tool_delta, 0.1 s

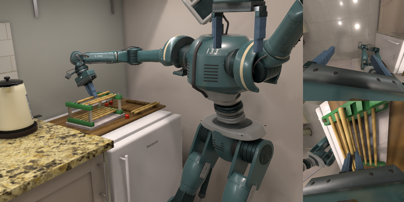R -305 393 1551, 39 88 -26, -73 47 50, 11. L 192 81 741, 0 100 0, -56 0 83, 110. Base. Camera 535, -1 27 96, 100 4 0

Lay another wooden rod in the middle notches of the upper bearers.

R499504508500500500497 L500500500 B500500500
